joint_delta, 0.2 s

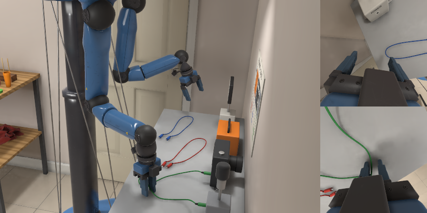R joints 36 -12 106 1 -89 -3, 326 -392 17, 9 -5 -100, -55 -84 0, 26. L joints 23 -15 127 0 -89 -60, 391 343 135, 36 14 -92, -55 -77 -34, 94. Torso joints 800. Base. Camera 568 -1406 812, -19 90 -40, 97 22 4

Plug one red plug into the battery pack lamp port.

B500500500
